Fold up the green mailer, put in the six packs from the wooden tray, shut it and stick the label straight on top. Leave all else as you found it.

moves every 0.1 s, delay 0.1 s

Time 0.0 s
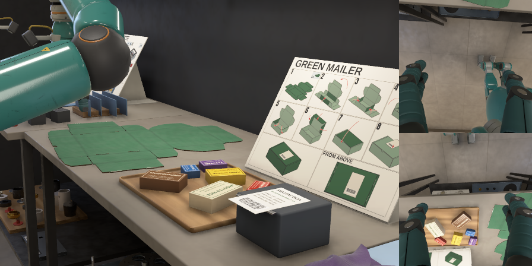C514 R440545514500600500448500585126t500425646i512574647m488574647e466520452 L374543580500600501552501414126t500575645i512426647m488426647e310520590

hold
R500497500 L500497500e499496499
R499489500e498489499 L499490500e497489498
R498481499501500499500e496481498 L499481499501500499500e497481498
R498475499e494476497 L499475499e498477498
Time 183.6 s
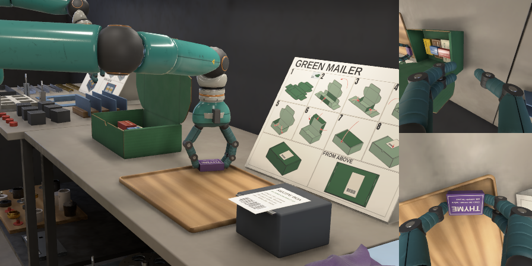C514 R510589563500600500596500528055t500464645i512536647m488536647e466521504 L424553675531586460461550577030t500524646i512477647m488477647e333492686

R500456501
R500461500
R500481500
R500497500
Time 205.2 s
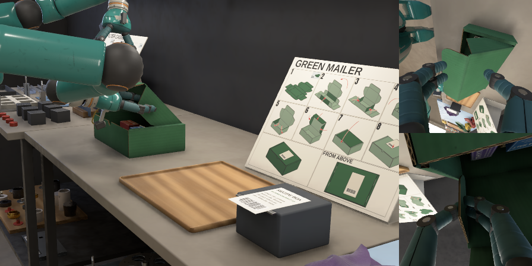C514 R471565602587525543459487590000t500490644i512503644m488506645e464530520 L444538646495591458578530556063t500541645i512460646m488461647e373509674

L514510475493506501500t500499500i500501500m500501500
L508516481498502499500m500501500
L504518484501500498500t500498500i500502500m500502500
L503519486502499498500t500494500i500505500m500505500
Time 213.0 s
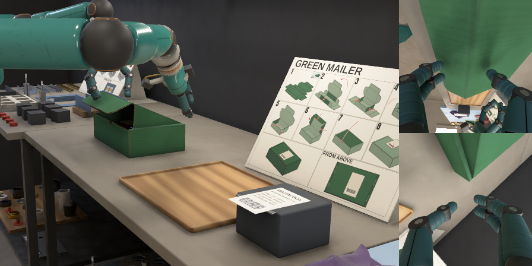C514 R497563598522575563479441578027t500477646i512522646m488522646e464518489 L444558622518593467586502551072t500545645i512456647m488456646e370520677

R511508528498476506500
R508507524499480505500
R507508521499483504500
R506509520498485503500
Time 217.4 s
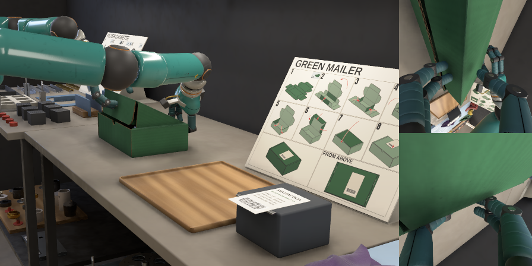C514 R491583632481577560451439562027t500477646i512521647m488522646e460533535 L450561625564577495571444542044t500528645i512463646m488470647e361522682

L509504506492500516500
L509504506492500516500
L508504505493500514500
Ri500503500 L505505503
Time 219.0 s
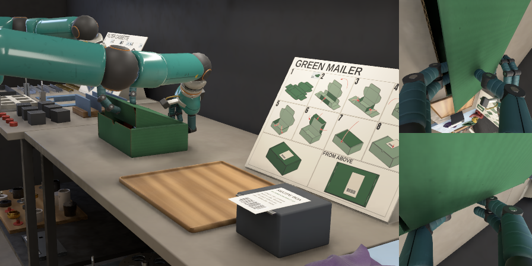C514 R491583632481578560451439562028t500477646i512523647m488522646e460533535 L452567627548587488581462546035t500523644i512472646m488472646e365522680

hold
Li500505499
Lt500495499i500504499m500506499
Lt500497500i500502500m500504500
Ri500501500 L498502499499500504500t500499500i500501500m500502500
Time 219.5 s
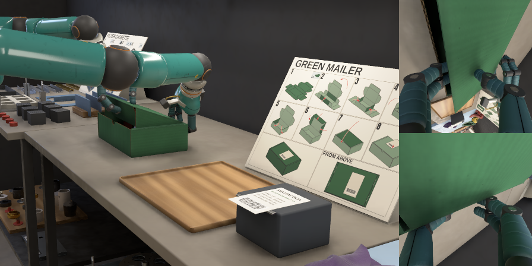C514 R491583632481577560451439562028t500477646i512522647m488522646e460533535 L452567627548587488581462545033t500523644i512473646m488473646e365522680

L496502497498499507500t500501500i500499500m500499500
L496502497497499509500t500501499i500499499m500499499
R500500500 L495502496497499509500t500498499i500501499m500501499
R509496499 L493503495497500508500t500498499i500502499m500501499
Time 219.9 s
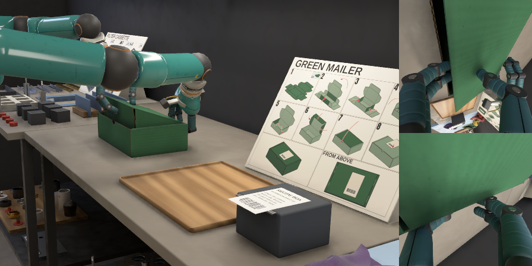C514 R491583632481577560451439562027t500477646i512522647m488522646e460533535 L451567626541590486583469547043t500528645i512468647m488469647e367521679

R518489495i500501500 L491505495497500507500t500503500i500499500m500497500
R522475479 L491505495497500506500t500505500i500497500
R522463462500501500500i500499500 L491505494497500506500t500506501i500498500m500497500
R517464455500506499500 L491508494496500507500t500504501i500499500m500499500
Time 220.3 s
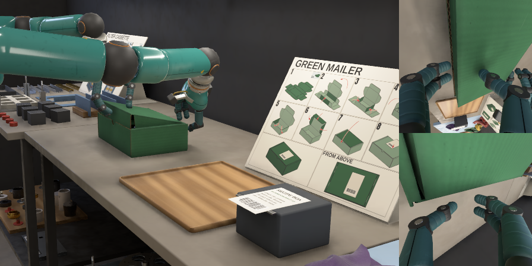C514 R497577628480577560450439562028t500477646i512523647m488522646e460530535 L448569624532593483585479548049t500533645i512467646m488467646e369521678

R509472458501511497500e513485438 L491512494495500507500t500502501
R500483465502516496500e508486437 L494511496497500505500
R493489472502519496500 L497507498t500498500
R489494474502521495500 L499506499499500501500t500497500
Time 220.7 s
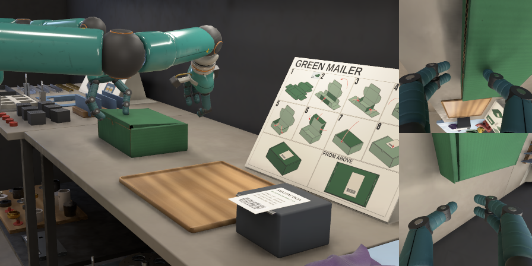C514 R502564610494577563459440569028t500477646i512522647m488522646e466523509 L444573622524594478586489549056t500539646i512466646m488466646e369523677

R487493473502523494500 L500506500499500501500t500496499
R485494471503525495500e493485459 L500506500
R484493470503526495500e492499465 L500504500500500501500t500496499
R485493469503528494500e493509472 Lt500496500
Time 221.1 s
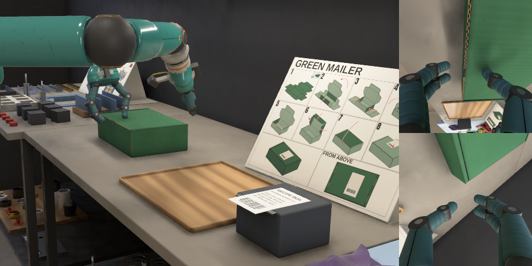C514 R497562598523574563479441578028t500477646i512522647m488522646e463516489 L444575622523595477586490549054t500537645i512466646m488466646e369525677

R486491469503529493500e494506481 Le501497500
R486492468503530493500
R487491468503530492500
R487493469503529493500
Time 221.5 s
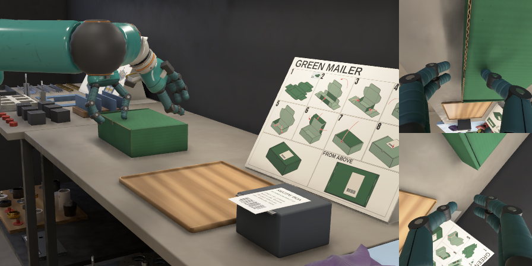C514 R491558583555568549507438578028t500477646i512522647m488522646e461518479 L444575622523595478586490549052t500535645i512466646m488466646e369524677

R491495480502520495500
R497498493501509498500
R500500499
hold
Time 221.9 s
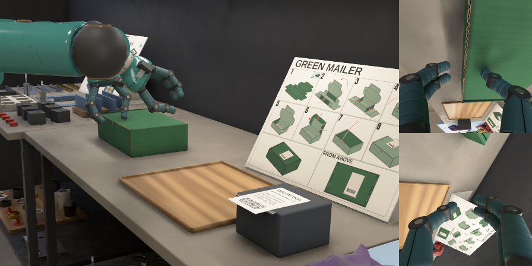C514 R487556574572561533524433570028t500477646i512522647m488522646e461520481 L444575622523595478586490549052t500535645i512466646m488466646e369524677

hold
L499491501
L499478504499500501500t500497500i500502500m500502500
L499474513498490503500t500497500
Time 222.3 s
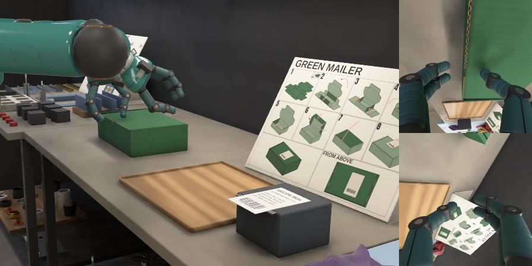C514 R488556574572561533525434571028t500477646i512522647m488522646e461520481 L444572622523595477587491549050t500534645i512466646m488466646e369523677

L496481523497476505500t500499500i500501500
L494487529496470506500t500498500i500501500m500502500
L493489532495469507500t500493499i500505500m500505500
L494490533495468507500t500498500i500504500m500503500e484489508
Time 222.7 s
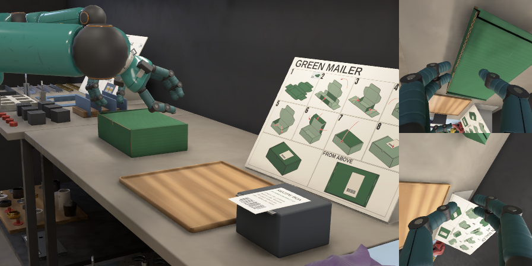C514 R487556574572561533525434571028t500477646i512522647m488522646e461520481 L442564633523595480565500576046t500531645i512468646m488469646e365518680

L494490533496468507500t500495499i500504499m500504499
L494489533496469507500t500500501i500501500m500501500
L494490533495469507500t500498500i500502500m500502500
L494490534495469507500t500500501i500500501m500501501
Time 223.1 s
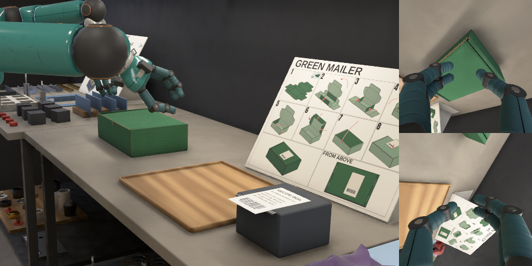C514 R487556574572561533525434571028t500477646i512522647m488522646e461520481 L439560647522596484521512597038t500527645i512472646m488472646e358514683

L494489533496469507500t500497499i500501500m500502500
L493489532496469507500t500491498i500506499m500507499
L494490533496469507500t500496500i500505500m500505500e493489502
L494490533496469507500m500504500
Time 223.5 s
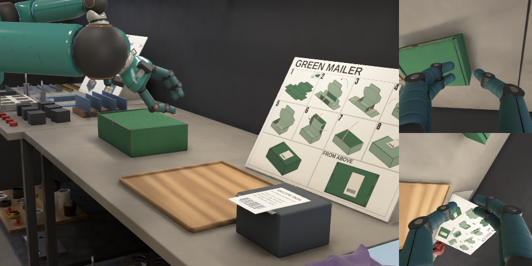C514 R488556574572561533525434571028t500477646i512522647m488522646e461520481 L437555660519597486478518596032t500523645i512474646m488475646e354511685

L494489533496469507500i500500501m500500501
L494489533496468507500t500493498i500505499m500505499
L494490533496468507500t500497500i500505500m500505500
L494490533496469507500m500504500
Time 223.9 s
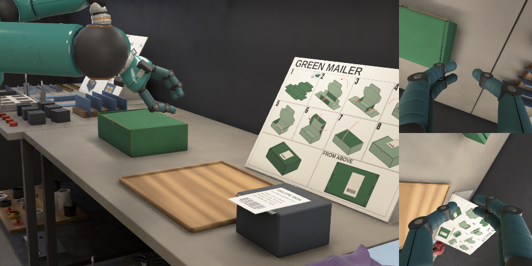C514 R487556574572561533525434571028t500477646i512522647m488522646e461520481 L434550677515598487430519568022t500519644i512479646m488480646e352507685

L494490532496470507500i500500501m500501500
L496494521497480504500t500494499i500504499m500504499
L499498508499492501500t500499500i500501500m500501500
Li500501500
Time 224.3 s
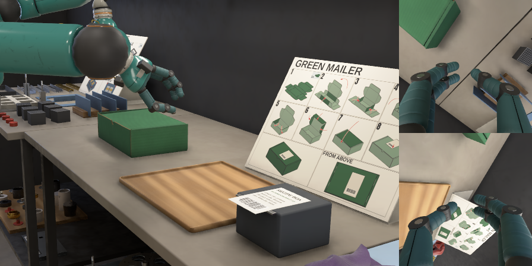C514 R488556574572561533525434571028t500477646i512522647m488522646e461520481 L431547688512598486409516538016t500516645i512482646m488484646e353505685

Lt500503501m500499501
L500500499
Lm500499500 B499497500
B497492500
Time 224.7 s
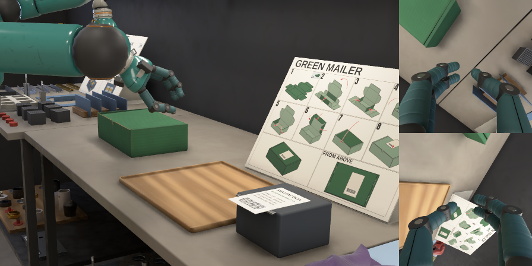C514 R488556574572561533525434571028t500477646i512522647m488522646e461520481 L432547688512598486409516537019t500518645i512482646m488483647e353505685

B494486500
B492480500
B490475500
B488470499
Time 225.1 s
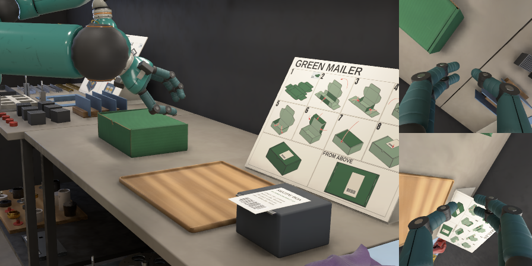C514 R489556566572561532525434571028t500477646i512522647m488522646e462520475 L433547681512598486409516537019t500519645i512482646m488482646e354505679

B487468499
B487466500
B487466500
B487467499
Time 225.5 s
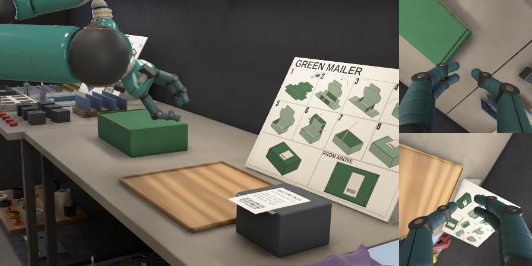C514 R491556551572561532525434571028t500477646i512522647m488522646e465520460 L435547665512598486409516538019t500519645i512482646m488482646e356505664

B488469499
B489472500
B491477500
B493482500
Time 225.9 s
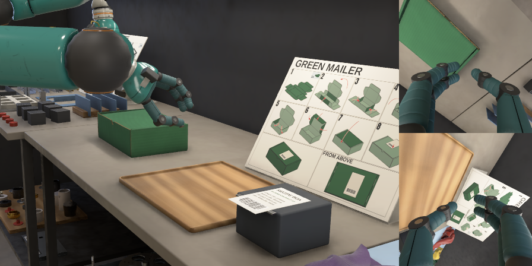C514 R493556538572561532525434570028t500477646i512522647m488522646e467520446 L438546652512598487409516538019t500519645i512482646m488482646e359505649

B495488500
B497494500
hold
hold
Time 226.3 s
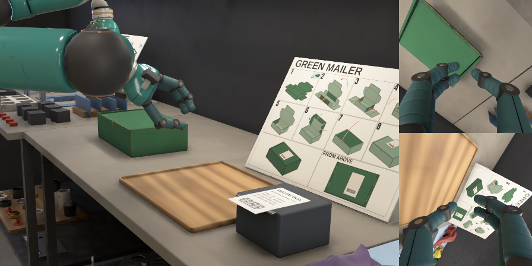C514 R494556531572561532525434570028t500477646i512522647m488522646e468520439 L439546646512598487409516538019t500519645i512482646m488482646e360505643

hold
hold
hold
R504501474505502501500
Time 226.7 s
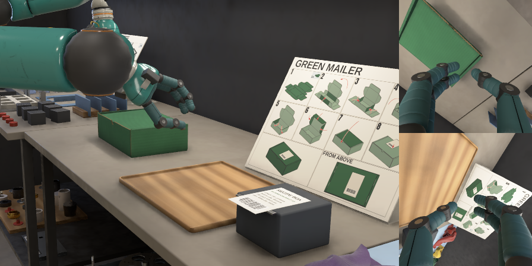C514 R494556532572561532525434571028t500477646i512522647m488522646e468520439 L439547646512598486409516538019t500519645i512482646m488482646e360505643

R509502448509504501500
R510502436511504501500
R510502437511503502500
R510502439511504502500
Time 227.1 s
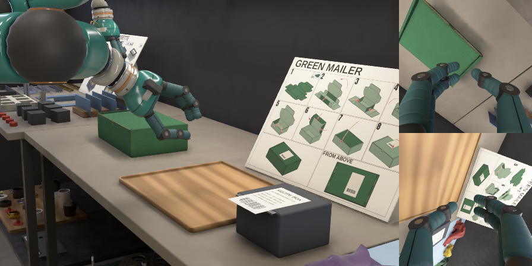C514 R498557510573558537529425560027t500477646i512522647m488522646e456513418 L439546646512598486409516538019t500519645i512482646m488482646e360505643

R510502440511504501500
R510502440511504502500
R510502440511504502500i500499500e453458488
R509502442510503502500e459475489
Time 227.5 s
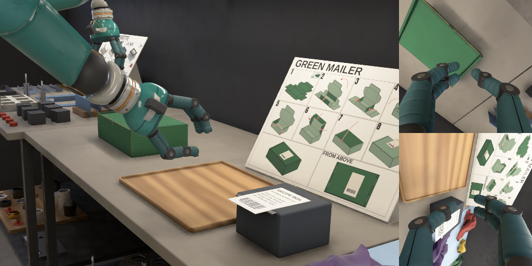C514 R502557483574553541535417545027t500477646i512522647m488522646e432490403 L438547646512598486409516538019t500519645i512482646m488482646e360505643

R509501445510503502500
R507502453508503502500
R505503462507503501500
R505503467506503501500e481513488
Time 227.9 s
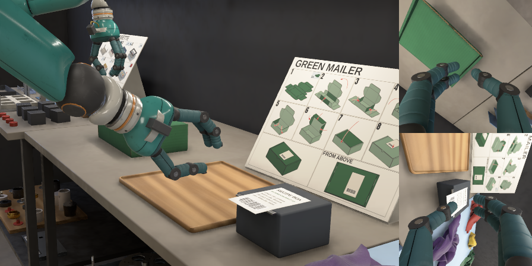C514 R505558461575549545538413531027t500477646i512521647m488522646e416485397 L439547646512598486409516538019t500519645i512482646m488482646e360505643

R505502470505502501500e481515488
R503502480503501501500
R501501493
hold
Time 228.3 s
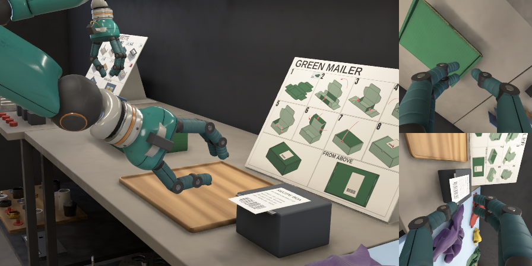C514 R507559451575547546540412525027t500477646i512521647m488522646e408491392 L439547646512598486409516538019t500519645i512482646m488482646e360505643

hold
hold
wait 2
R500500501
hold
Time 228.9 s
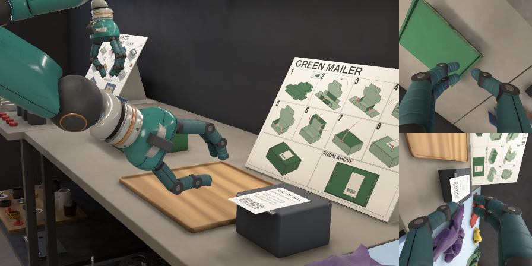C514 R507559451575547546540412525027t500477646i512521647m488522646e408491392 L439547646512598486409516538019t500519645i512482646m488482646e360505643

hold
hold
R502510500502501496500 L507503504
R504521501505501493500e505529492 L514505507
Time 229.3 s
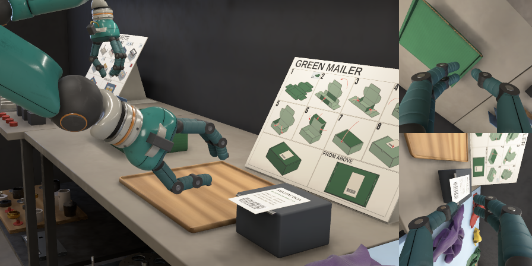C514 R507559451576546546539411525027t500477646i512521647m488522646e408491392 L439547647512598486409516538019t500519645i512482646m488482646e360505643

R506525503506500492500e512528496 L517507508
R506525503505500491500e522516503 L518506509
R507526505505500490500e540502513 L521508512
R509526505506500490500t500501500i500499500m500499501e558493526 L523509513
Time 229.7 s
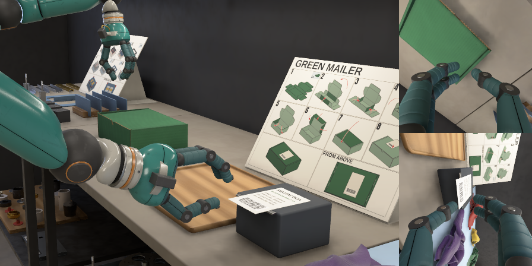C514 R510570452581532549527405517027t500477646i512521647m488522646e414502391 L447549650512598486409516538019t500519645i512482646m488482646e368507640

R512521507506500491500e560495532 L517508509
R515513509504500493500t500502500i500498500m500499500
R514504508503500495500t500503499i500497499m500498499 L501498501
R510502507502500497500t500502500i500498500m500497500
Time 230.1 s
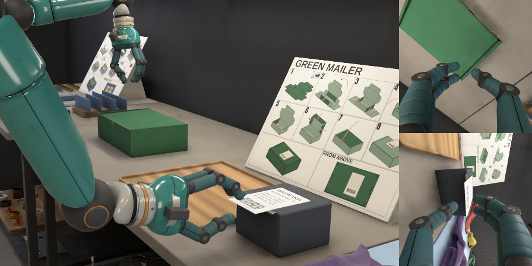C514 R516577456584518552515402509024t500479646i512520647m488521647e437500402 L453552654512598486409516538019t500519645i512482646m488482646e377508634

R509501506501501498500t500502499i500498499m500497499
R510500506501501498500t500500501i500499500m500499500
R507500504t500504500i500495500m500495500e505504503
R503500502e500503499
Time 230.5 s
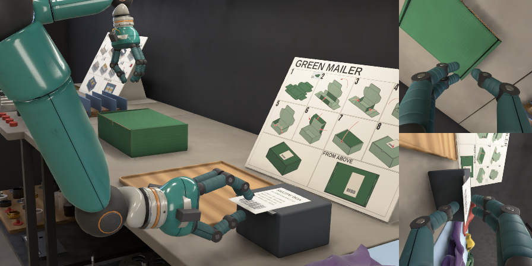C514 R520577459585514552512401507020t500480645i512518646m488518646e444502407 L452552654512598487409516538019t500519645i512482646m488482646e377508634

Rt500505500i500495500m500495500e499503498
R500500500t500505500i500495500m500495500
Rt500505500i500495500m500495500
Rt500505500i500495500m500495500
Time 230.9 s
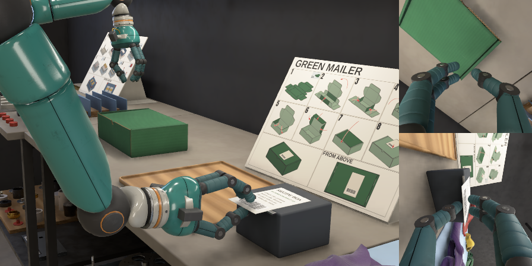C514 R520577459585514551512401507008t500487645i512512647m488512647e444503407 L452551654512598487409516538019t500519645i512482646m488482646e377507634

Rt500505500i500495500m500495500
Rt500505500i500495500m500495500
Rt500501500i500499500m500499500
Rt500505498i500496498m500496498
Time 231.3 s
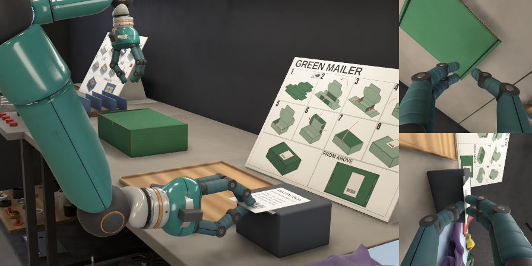C514 R520577459585514551512401507000t500491646i512507647m488507647e444503407 L452552654512598487409516538019t500519645i512482646m488482646e377507634

Rt500510495i500493496m500493496
Rt500512493i500491495m500491495
Rt500511494m500492496
Ri500491496m500491496
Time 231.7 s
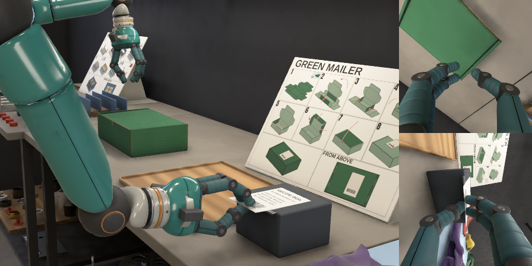C514 R520577459585514551512401507000t500493645i512506646m488506646e444503407 L452552654512598487409516538019t500519645i512482646m488482646e377507634

Rt500511495
hold
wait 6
L499500501
hold
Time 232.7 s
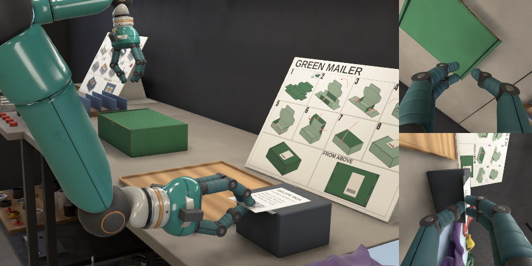C514 R520577459585514551512401507000t500493645i512506646m488506646e444503407 L452552654512598487409516538019t500519645i512482646m488482646e377507634

hold
hold
R499491499501500498500
R499481499502500496500 L500499501
R499477499503500495500
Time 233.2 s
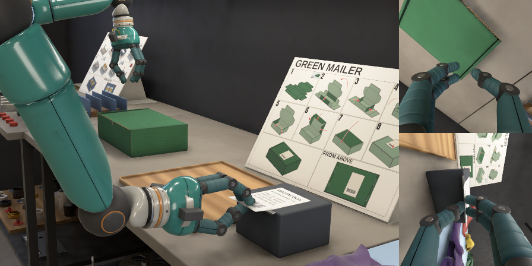C514 R520577459585514551512401507000t500493645i512506646m488506646e443503406 L452552654512598487409516538019t500519645i512482646m488482646e377507634

R499477500503500495500
R500477501503500495500
R501478502503500496500 L500501500
R501481510
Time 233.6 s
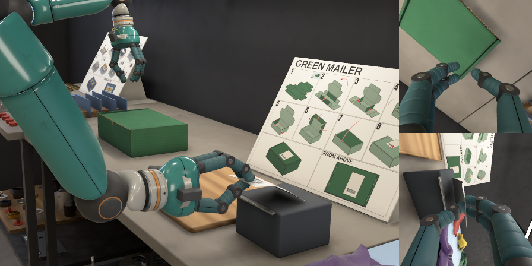C514 R520566459586505552504400503000t500493645i512506646m488506646e438500403 L452551654512598487409516538019t500519645i512482646m488482646e377507634

R500484521500500500500
R500488533499500502500
R501492541497501504500
R501493545497501505500
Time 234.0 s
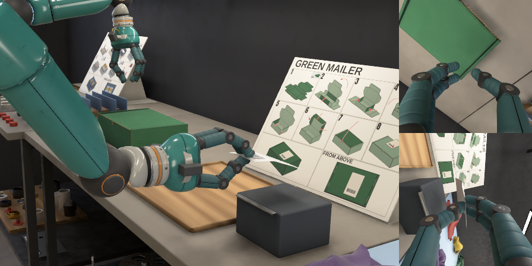C514 R520559465586503552503400502000t500493645i512506646m488506646e437499402 L452552654512598487409516538019t500519645i512482646m488482646e377507634

R500493545497500506500e514503510
R500493545497500506500e516503513
R500494544497501505500
R501491546497501505500
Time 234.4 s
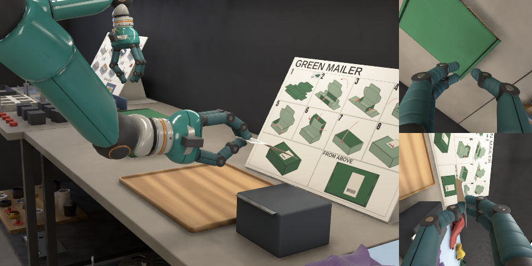C514 R520556487585514550512401507000t500493645i512506646m488506646e443500407 L452552654512598487409516538019t500519645i512482646m488482646e377508634

R500494545496501505500
R496495545497501504500
R490496545498501504500e524496534
R483498546e524496538
